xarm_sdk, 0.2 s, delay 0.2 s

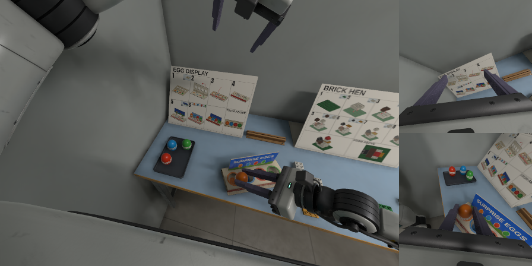R 352 -104 96, 38 69 -62, 88 -48 0, 43. L 602 -5 450, 71 12 -70, -18 -92 -34, 112. Base. Head 10 50. Camera 146 14 560, 63 11 -77, 18 -98 0
right.set_servo_cartesian([352.3, -103.7, 96.4, -180.0, -52.0, 61.1])
right.set_gripper_position(285)
left.set_servo_cartesian([602.1, -5.3, 450.4, -154.1, -39.2, -27.8])
left.set_gripper_position(745)
base.move(0.0, 0.0, 0.0)
head.move(10.3, 50.1)

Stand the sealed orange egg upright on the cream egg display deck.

right.set_servo_cartesian([369.4, -89.7, 62.6, -180.0, -51.9, 61.1])
right.set_gripper_position(266)
left.set_servo_cartesian([602.2, -5.3, 450.3, -154.1, -39.2, -27.8])
base.move(-0.2, 0.0, 0.0)
head.move(10.3, 50.0)
